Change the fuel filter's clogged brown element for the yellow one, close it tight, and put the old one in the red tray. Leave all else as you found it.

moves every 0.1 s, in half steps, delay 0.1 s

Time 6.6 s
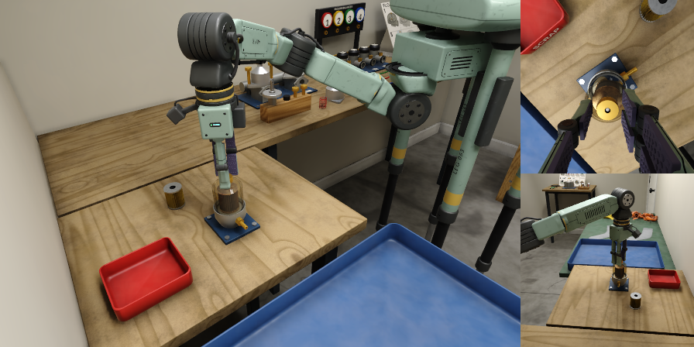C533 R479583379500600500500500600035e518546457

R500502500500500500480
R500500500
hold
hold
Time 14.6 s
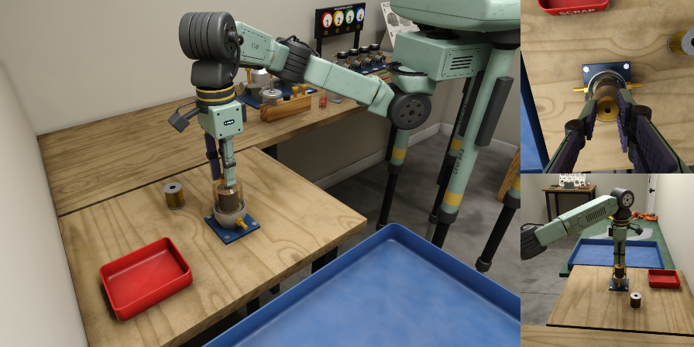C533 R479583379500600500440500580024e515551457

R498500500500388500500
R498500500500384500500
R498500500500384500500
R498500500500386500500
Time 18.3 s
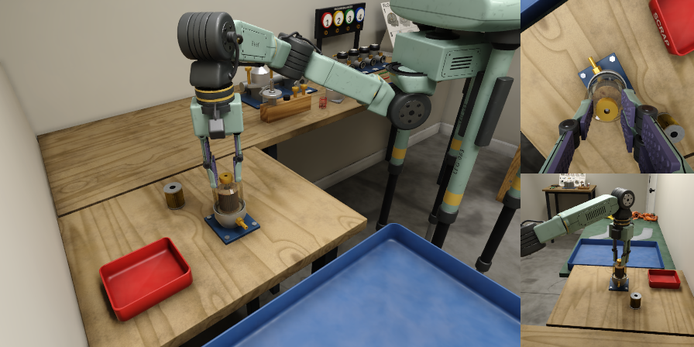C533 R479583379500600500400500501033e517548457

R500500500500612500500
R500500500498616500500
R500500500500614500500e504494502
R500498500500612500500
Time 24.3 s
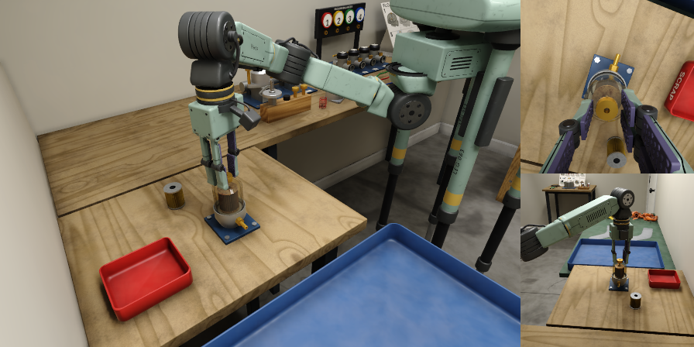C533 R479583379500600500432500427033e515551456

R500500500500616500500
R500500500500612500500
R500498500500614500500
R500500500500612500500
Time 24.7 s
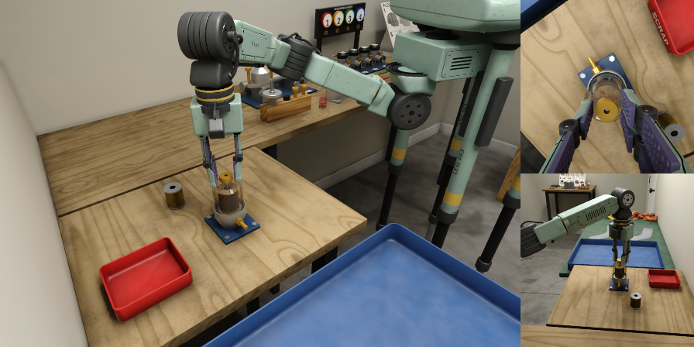C533 R479583379500600500400500503033e516548457

R500500500500614500500
R500500500500614502500
R500500500500614502500
R500500500500614500500e502496502
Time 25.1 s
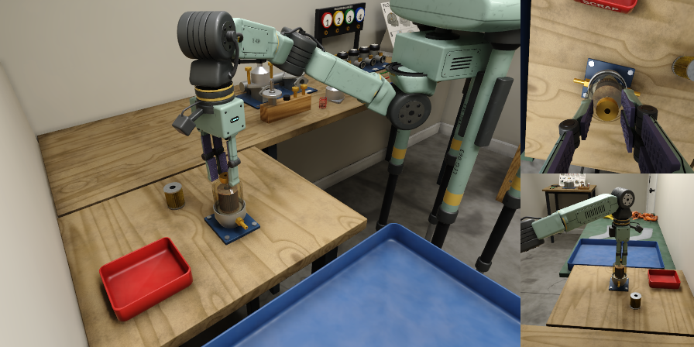C533 R479583379500600500434500575033e518545457

R500500502500612500500
R500500500500614500500e502498502
R500498500500612500500e498504500
R500500500500612500500
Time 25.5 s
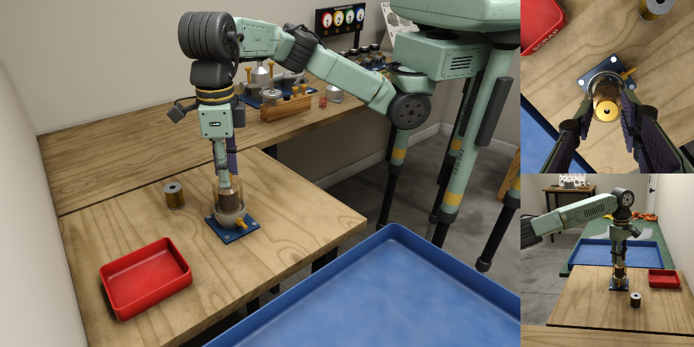C533 R479583379500600500511500599033e519543457

R498502500500614500500e498502500
R500500500500616500500e498504500
R500500500500614500500
R500500500500610500500
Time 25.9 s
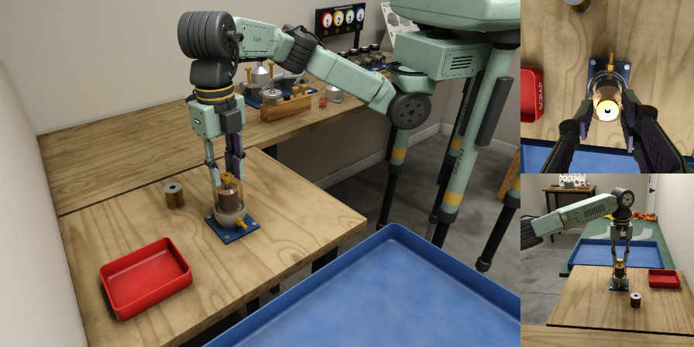C533 R479583379500600500581500559033e518544457

R500498500500596500500
R500500500500570500482
R500500500500516500500
R500500500500462500500
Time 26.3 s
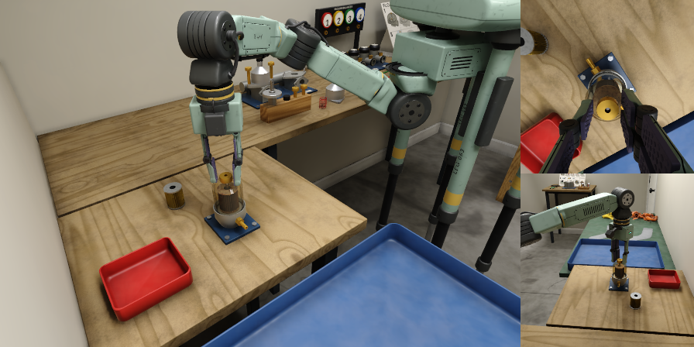C533 R479583379500600500600500496032e520541457

R500500500500418500500
R500500500500396500500
R500500500500386500500
R500500500500384500500
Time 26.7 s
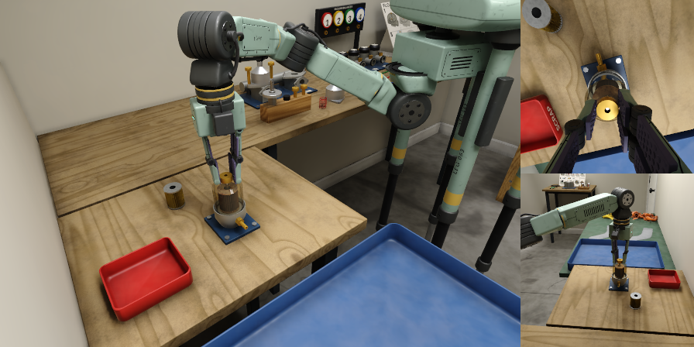C533 R479583379500600500591500542024e519543457

R500500500500384500500
R500500500500388500500
R498500500500386500500
R498500500500388500500
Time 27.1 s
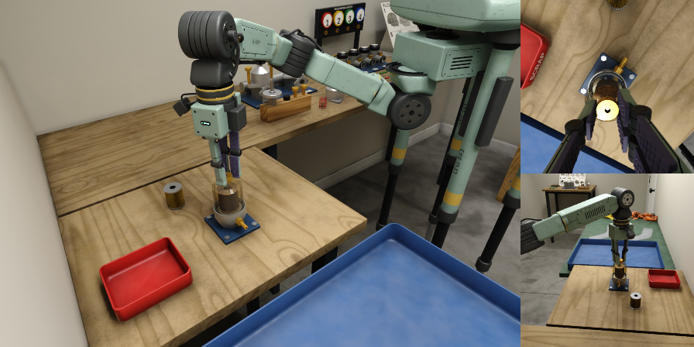C533 R479583379500600500529500596024e517547457

R498500500500384500500
R498500500500386500500
R498500500500386500500
R498500500500388500500
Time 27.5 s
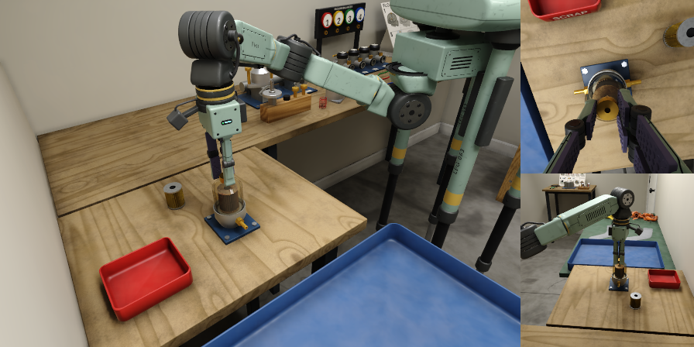C533 R479582379500600500449500586024e516550457

R498500500500384500500
R498500500500388500500
R498500500500388500500
R498500500500386500500
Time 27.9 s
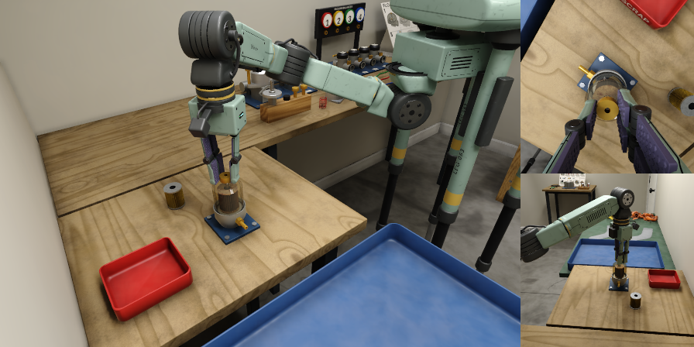C533 R479582380500600500402500521024e515553456

R498500500500386500500
R498500498500386500500
R498500498500386500500e500500498
R498500498500386500500
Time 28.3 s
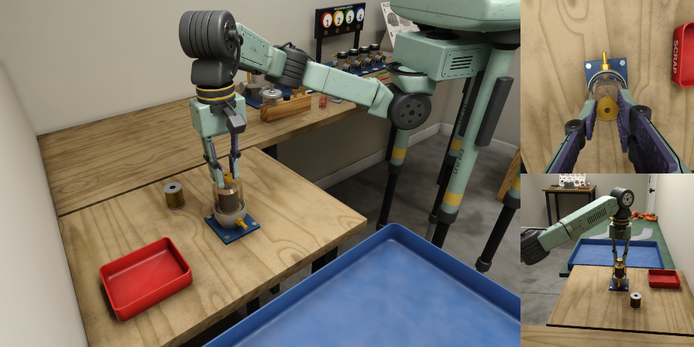C533 R479582380500600500418500443024e514555456

R500500500500384500500
R500500500500386500500
R500500498500384500500
R500500498502386500500e506488500
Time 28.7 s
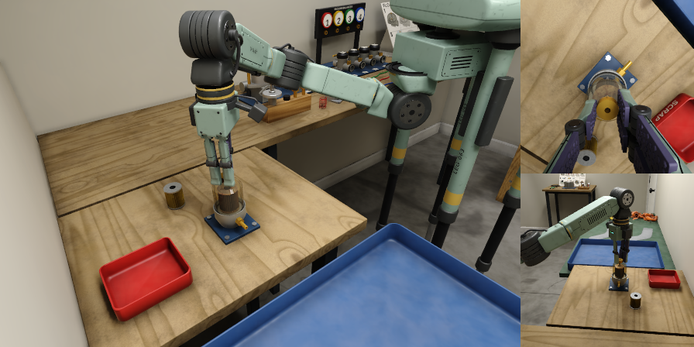C533 R479582380500600500487500401024e513556456

R500500500500386500500
R500500500500390500500
R500500500502404500500
R500500500500426500500
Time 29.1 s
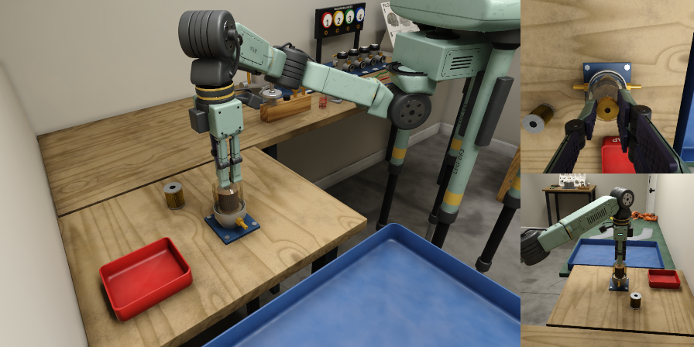C533 R479582379500600500564500423024e514555456

R500500500500456500500
hold
R500500500500496500500
hold
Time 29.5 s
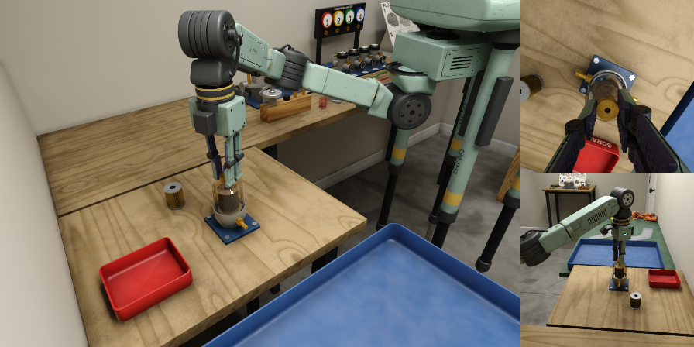C533 R479582379500600500586500449024e513556455

hold
R500500500500528500510
R500500500500560500509
R500500500500586500500
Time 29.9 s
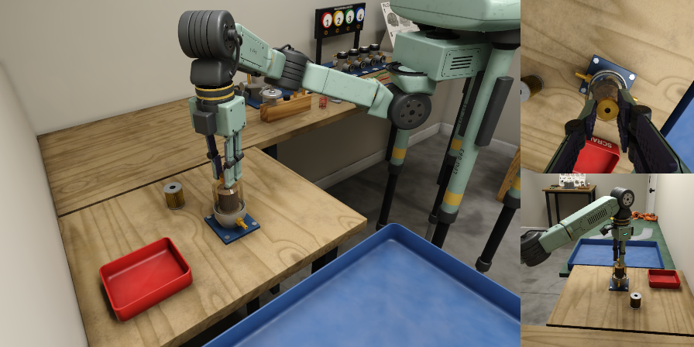C533 R479582379500600500583500444024e513556456

R500500500500604500500
R500500500500612500500
R500500500500614500500
R500500500500616500500
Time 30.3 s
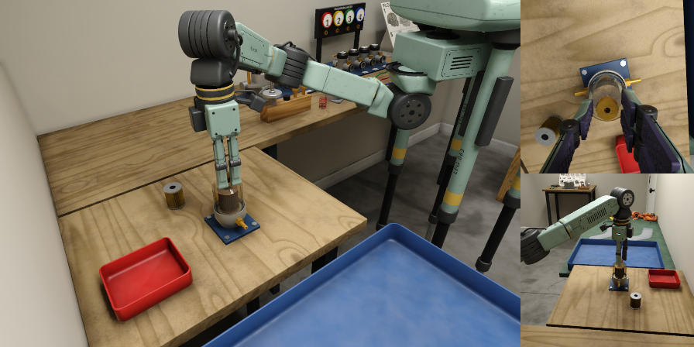C533 R479582379500600500527500404033e514554456

R500500500500614500500
R500500500500616500500
R500500500500616500500
R500500500500614500500
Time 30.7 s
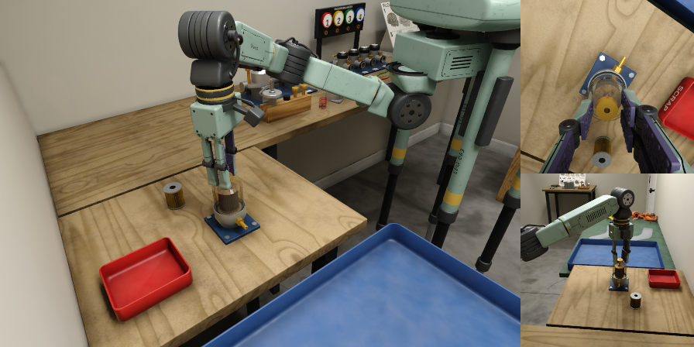C533 R479582379500600500447500415033e515551456

R500498500500614500500
R500500500500616500500e510478504
R500500500500614500500
R500500500500612500500
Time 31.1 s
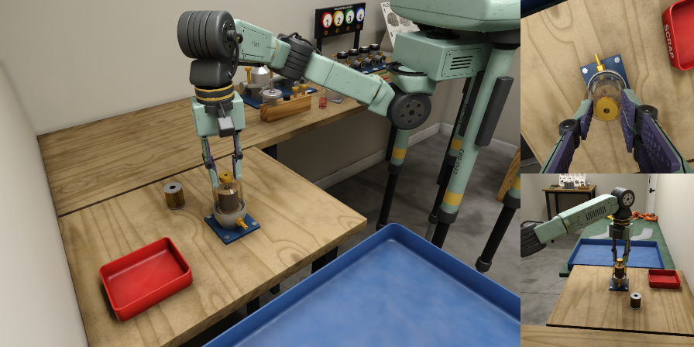C533 R479582379500600500402500482033e517548457

R500500500500612502500
R500500500500614502500
R500500500500616500500e504494502
R500500500498616500500e500502502
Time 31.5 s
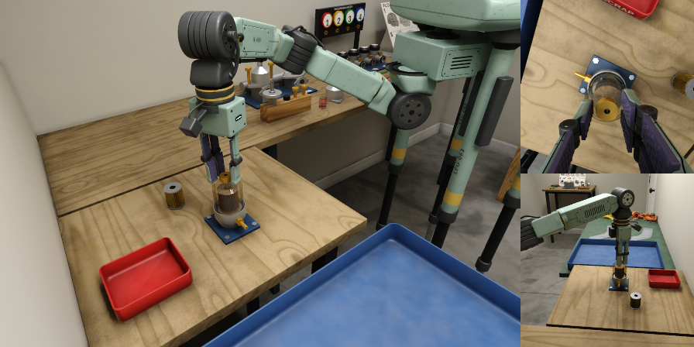C533 R479582379500600501420499560033e519544457

R500500500500614500500
R500498502500614500500e498502500
R500498500500614500500
R500502500500614500500e500500502
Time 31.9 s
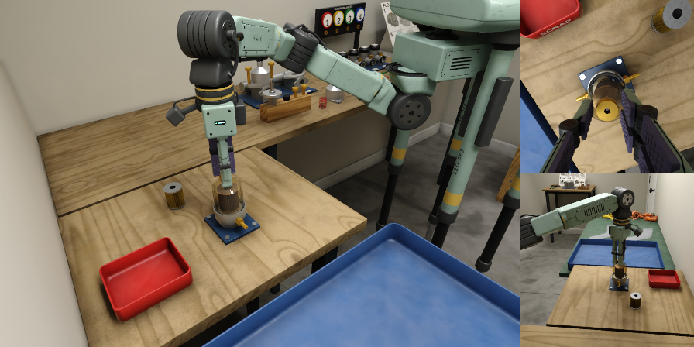C533 R479582379500600500490500600033e519544457

R500500500500616500500e498504500
R500500500500614500500
R498500500500616500500e502496500
R500500500500614500500e496504498
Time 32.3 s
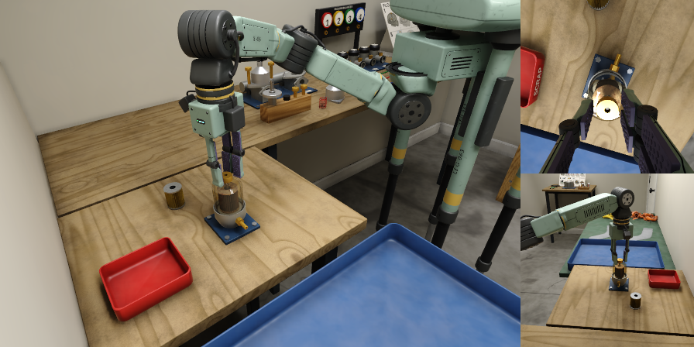C533 R479582379500600500567500575033e519544457

R500500500500612500500
R500502500500596500500
R500500500500570500482
R500500500500516500500
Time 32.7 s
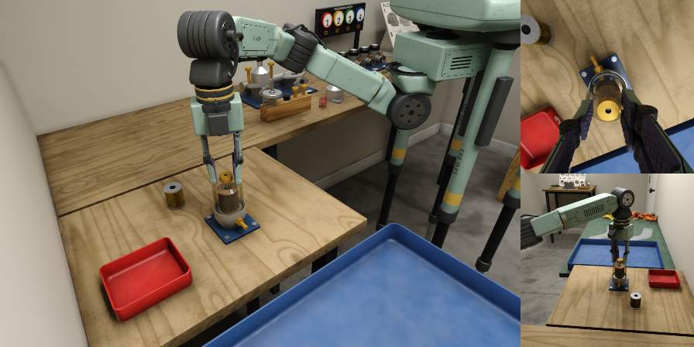C533 R479582379500600500600500507033e519543457

R500500500500460500500
R500500500500418500500
R500498500500398500500
R500498500500388500500
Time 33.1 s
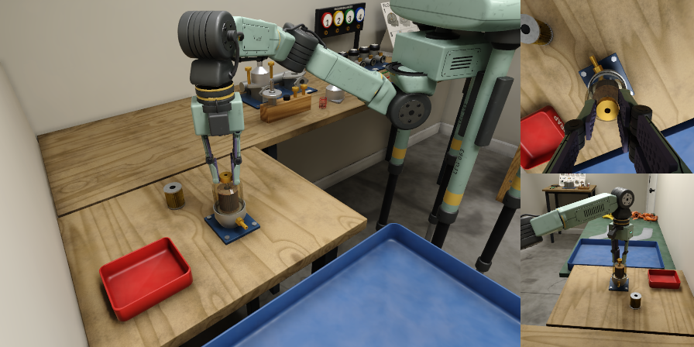C533 R479582379500600500597500523025e519544457

R500498500500388500500
R500498500500388500500
R500498500500386500500
R500498500500388500500
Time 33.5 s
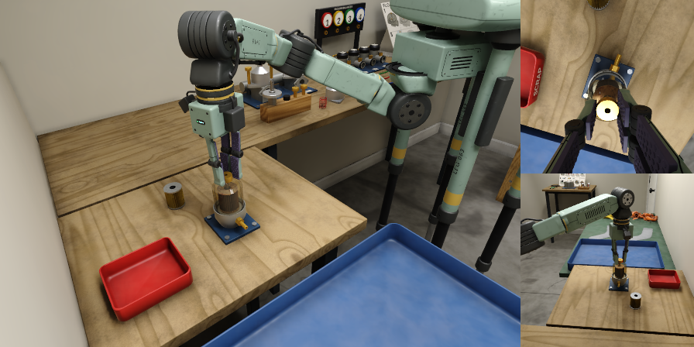C533 R479582379500600500550500587024e517547457

R498498500500388500500
R498498500500388500500
R498498500500388500500
R498498500500386500500
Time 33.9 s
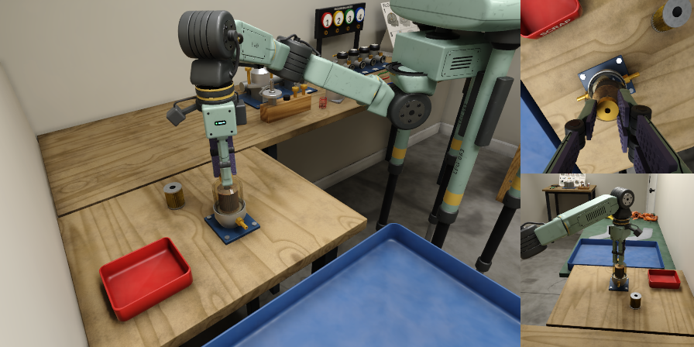C533 R479582379500600500471500596024e516550457

R498498500500388500500
R498498500500388500500
R498498500500386500500
R498496500500388500500
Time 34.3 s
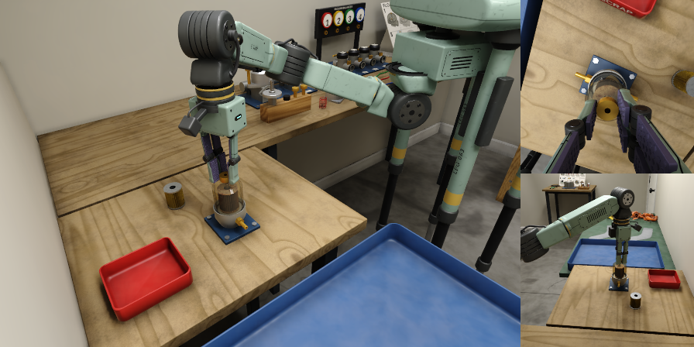C533 R479582379500600500410500544024e514553456

R498496500500388500500
R498496500500386500500
R498494500500386500500e502496498
R498494498500390500500
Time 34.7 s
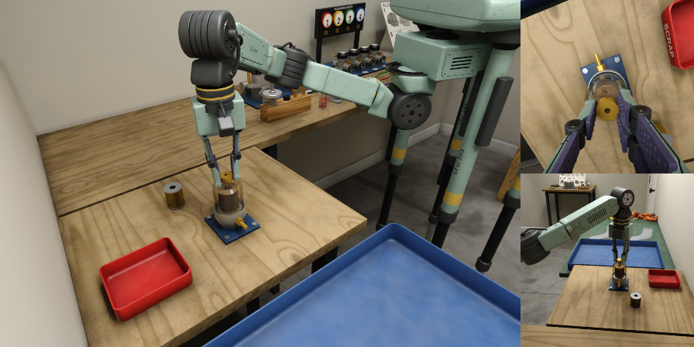C533 R479582380500600500407500464024e514555456

R498494500500388500500
R500492500500386500500
R500498500500388500500
R500500498500406500500
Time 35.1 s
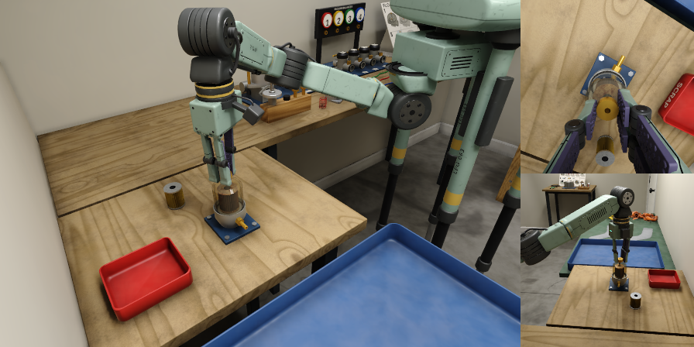C533 R479581380500600500463500407024e514555455

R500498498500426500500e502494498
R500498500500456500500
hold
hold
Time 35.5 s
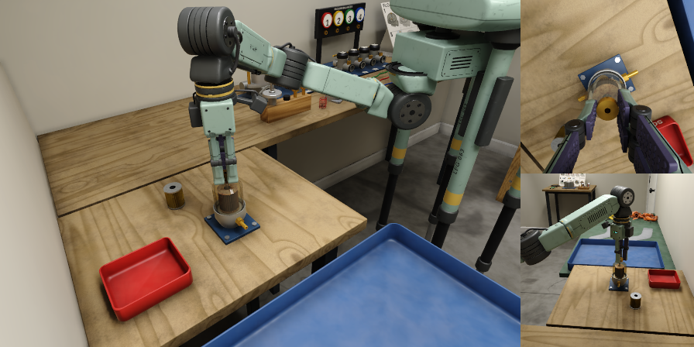C533 R479581379500600500515500401024e514555455

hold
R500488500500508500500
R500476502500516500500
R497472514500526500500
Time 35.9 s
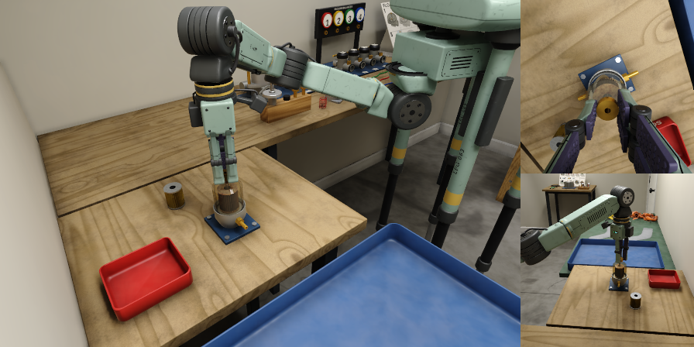C533 R479581380500600500514500401024e514554455

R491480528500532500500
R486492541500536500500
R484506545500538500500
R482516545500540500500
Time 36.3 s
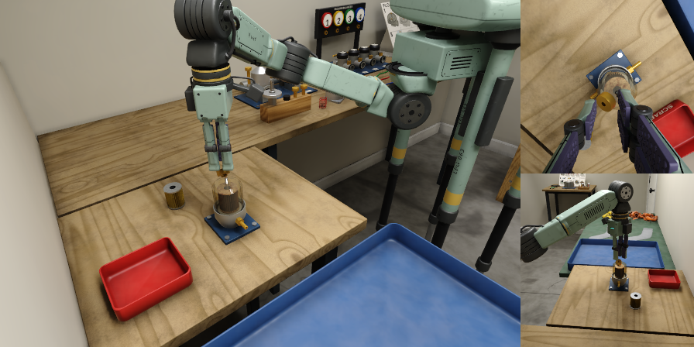C533 R477576385500600500493500400025e515552458

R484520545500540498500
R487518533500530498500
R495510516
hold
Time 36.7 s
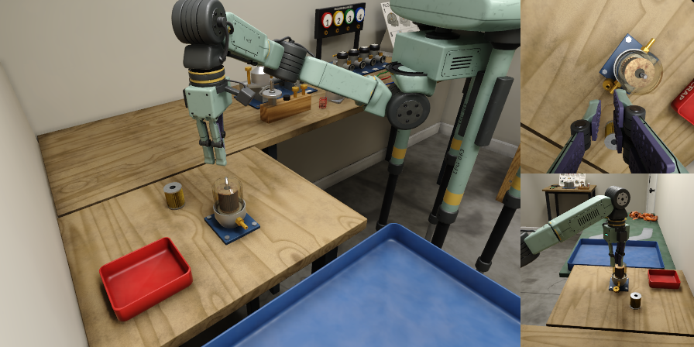C533 R474580393500600500466500406015e514554467

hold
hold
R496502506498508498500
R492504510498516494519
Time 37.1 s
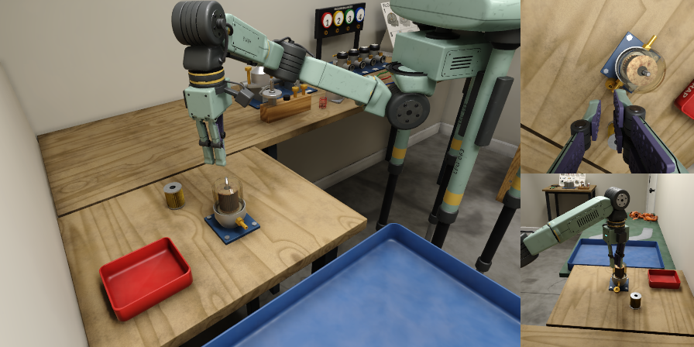C533 R474580394500600500465500406015e514554467

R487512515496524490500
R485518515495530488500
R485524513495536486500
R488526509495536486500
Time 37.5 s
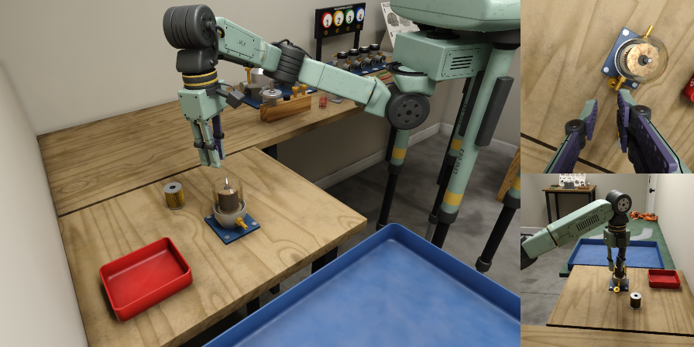C533 R472582396506600496451500413027e513556469

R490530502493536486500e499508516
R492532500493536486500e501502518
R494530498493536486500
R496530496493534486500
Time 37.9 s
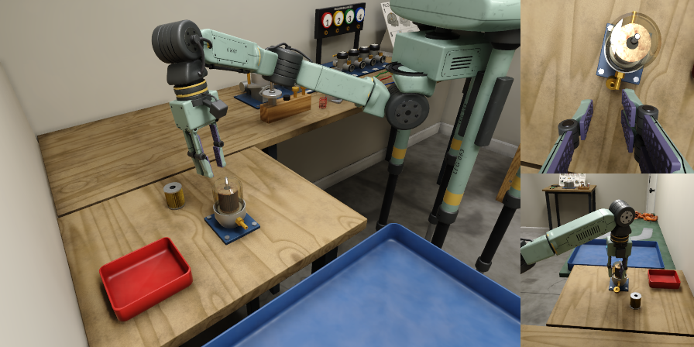C533 R469588397514598490430503429034e512558472

R498530492495534486500
R500530492495534488500
R502530490493534488500
R504526490493534488500
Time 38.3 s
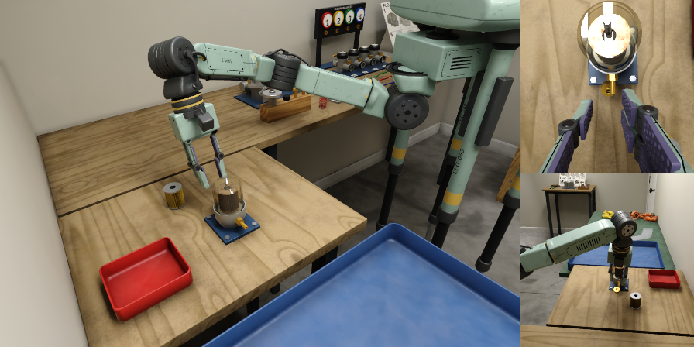C533 R469595396520596482414508449034e511562474

R506520490496526490500
R506514492498518492500
hold
hold
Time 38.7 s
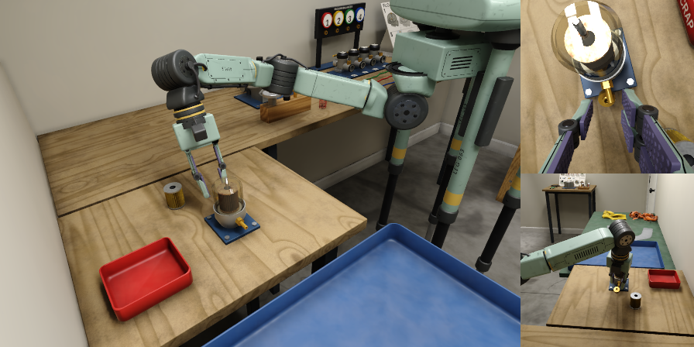C533 R470599394523594474407513466034e511566478

hold
hold
Re508474506
Re514450503
Re520440503
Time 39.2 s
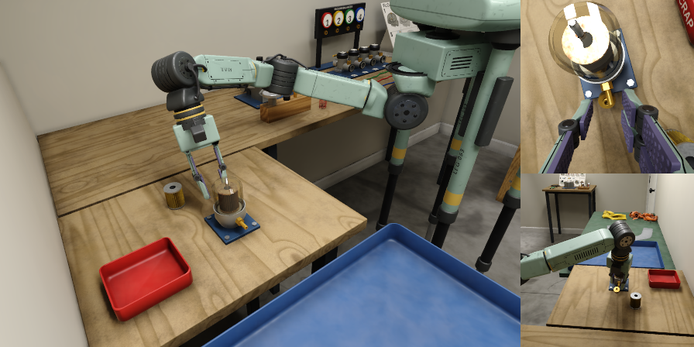C533 R470600394523594474407514467034e511564478

R500500500e522442499
Re524440495
Re524444491
Re523448487
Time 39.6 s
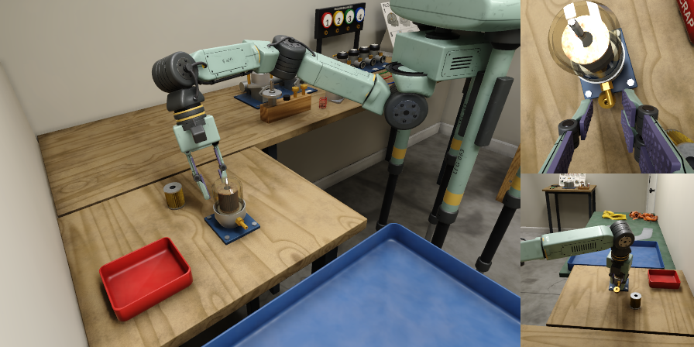C533 R470600394523594474407514467034e515552477

Re519460487
hold
R500500500500502500500
hold
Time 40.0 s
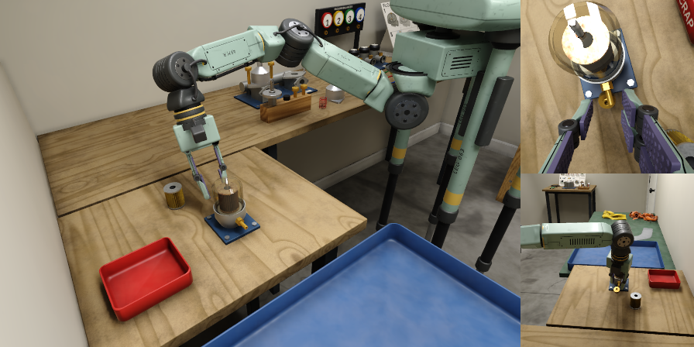C533 R470600394523594474407514467034e519544475

hold
R502502500
R504516496
R508528492e488526511
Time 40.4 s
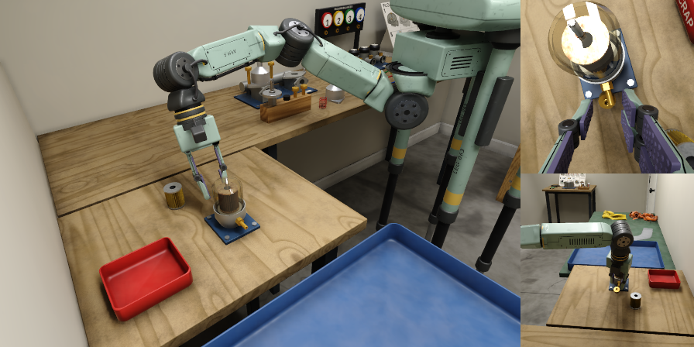C533 R470600394523594474406514467034e519544475

R508532490e485536513
R506530492e485536513
R506526494e488530511
R506518496e492522508
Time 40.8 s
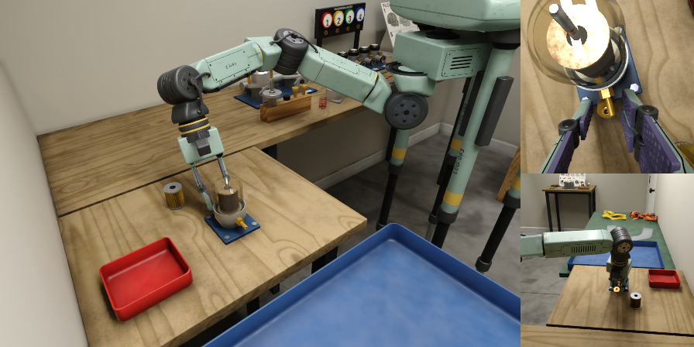C533 R472607392523594474406514467034e516550477

R504510496
hold
hold
R498500502500498500484
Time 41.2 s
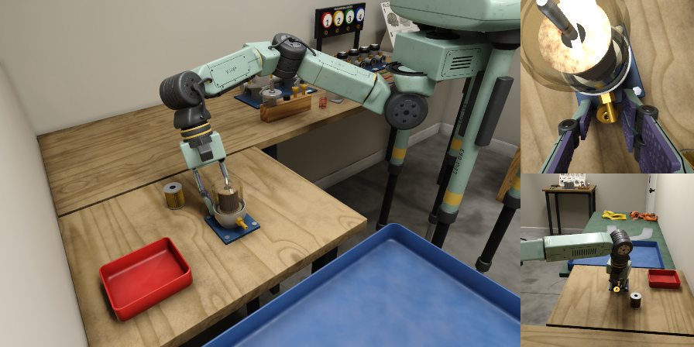C533 R472608391523594474406514467034e515553478

hold
R500500500
hold
hold
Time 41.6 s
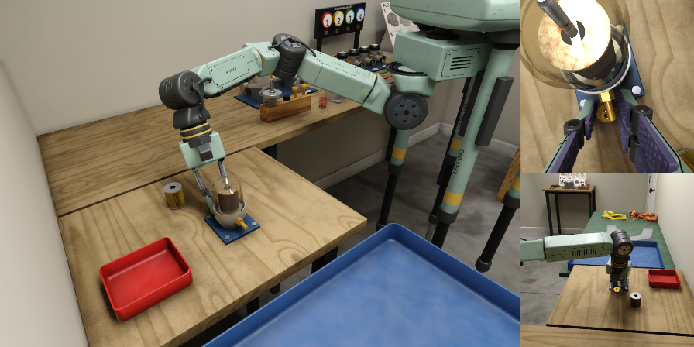C533 R472608391523594474407514467025e515553478

hold
hold
R500500500500500500504
hold
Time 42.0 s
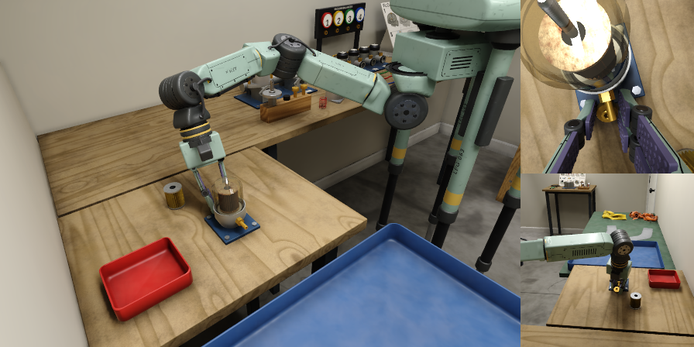C533 R472608391523594474407514467025e515553478

hold
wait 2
R492498510e498510510
R485494523e495520516
R476486537e499516520
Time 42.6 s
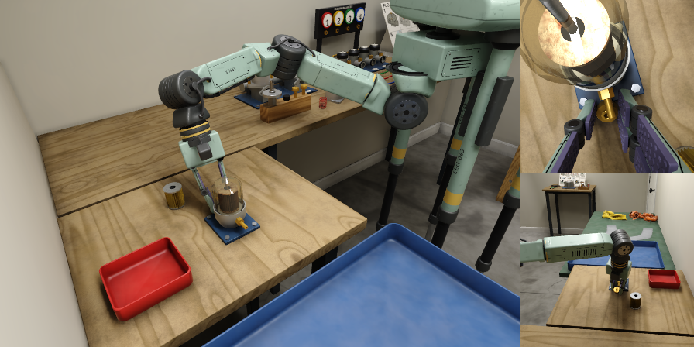C533 R471608393523594474407513467025e515553478

R472476545
R471458555
R471446559
R476452549
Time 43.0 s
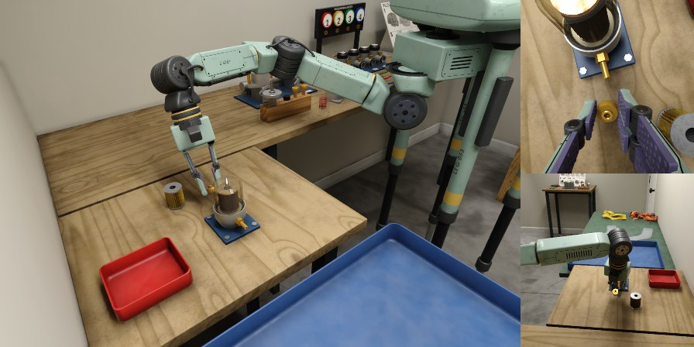C533 R465602403523594474407514467025e515555482

R484466533500500500500
R493482516
hold
hold
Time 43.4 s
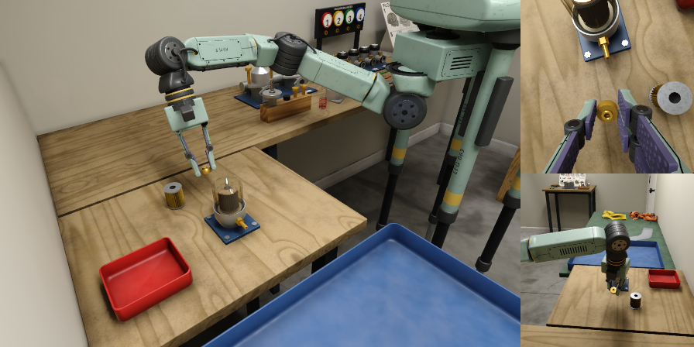C533 R462595409523594473407513467025e516552484

hold
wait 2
R502502500498500500500
R508506502492496498500e505494514
R516512501484492497500e509492528
